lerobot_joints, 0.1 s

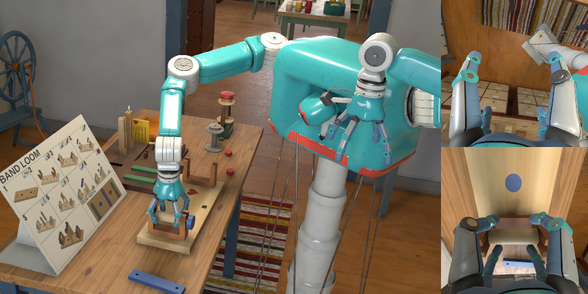R joints 76 35 -91 69 92 -67 -28, 528 -166 86, -1 1 -100, 23 97 0, 68, tips 0 -41 123, 41 0 123, 0 40 123, -40 0 123. L joints 96 75 -60 118 -62 103 -21, 349 270 434, 0 0 -100, 0 -100 0, 126, tips 0 73 123, 73 0 123, 0 -73 123, -73 0 123. Torso joints 547. Base. Camera 1258 755 915, -63 -63 -46, -73 68 6
{"right_j1.pos": 76.3, "right_j2.pos": 34.8, "right_j3.pos": -91.1, "right_j4.pos": 69.4, "right_j5.pos": 92.0, "right_j6.pos": -66.7, "right_j7.pos": -27.8, "right_grip.pos": 54, "right_thumb_x.pos": 0.0, "right_thumb_y.pos": -40.7, "right_thumb_z.pos": 122.6, "right_index_x.pos": 40.6, "right_index_y.pos": 0.0, "right_index_z.pos": 122.7, "right_middle_x.pos": 0.0, "right_middle_y.pos": 40.4, "right_middle_z.pos": 122.7, "right_ring_x.pos": -40.1, "right_ring_y.pos": 0.0, "right_ring_z.pos": 122.6, "left_j1.pos": 96.0, "left_j2.pos": 74.8, "left_j3.pos": -59.9, "left_j4.pos": 118.2, "left_j5.pos": -62.3, "left_j6.pos": 103.2, "left_j7.pos": -20.7, "left_grip.pos": 100, "left_thumb_x.pos": 0.0, "left_thumb_y.pos": 72.7, "left_thumb_z.pos": 123.1, "left_index_x.pos": 72.8, "left_index_y.pos": 0.0, "left_index_z.pos": 123.1, "left_middle_x.pos": 0.0, "left_middle_y.pos": -72.8, "left_middle_z.pos": 123.1, "left_ring_x.pos": -72.8, "left_ring_y.pos": 0.0, "left_ring_z.pos": 123.1, "t1.pos": 547.4, "forward.pos": 0.0, "left.pos": 0.0, "turn_left.pos": 0.0}

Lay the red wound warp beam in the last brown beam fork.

{"right_j1.pos": 78.2, "right_j2.pos": 37.1, "right_j3.pos": -90.0, "right_j4.pos": 72.6, "right_j5.pos": 92.7, "right_j6.pos": -68.7, "right_j7.pos": -26.7, "right_grip.pos": 54, "right_thumb_x.pos": 0.0, "right_thumb_y.pos": -40.5, "right_thumb_z.pos": 123.5, "right_index_x.pos": 41.0, "right_index_y.pos": 0.0, "right_index_z.pos": 122.7, "right_middle_x.pos": 0.0, "right_middle_y.pos": 40.8, "right_middle_z.pos": 122.7, "right_ring_x.pos": -41.1, "right_ring_y.pos": 0.0, "right_ring_z.pos": 122.5, "left_j1.pos": 96.0, "left_j2.pos": 74.8, "left_j3.pos": -59.9, "left_j4.pos": 118.2, "left_j5.pos": -62.3, "left_j6.pos": 103.2, "left_j7.pos": -20.7, "left_grip.pos": 100, "left_thumb_x.pos": 0.0, "left_thumb_y.pos": 72.7, "left_thumb_z.pos": 123.1, "left_index_x.pos": 72.8, "left_index_y.pos": 0.0, "left_index_z.pos": 123.1, "left_middle_x.pos": 0.0, "left_middle_y.pos": -72.8, "left_middle_z.pos": 123.1, "left_ring_x.pos": -72.8, "left_ring_y.pos": 0.0, "left_ring_z.pos": 123.1, "t1.pos": 547.5, "forward.pos": 0.0, "left.pos": 0.0, "turn_left.pos": 0.0}
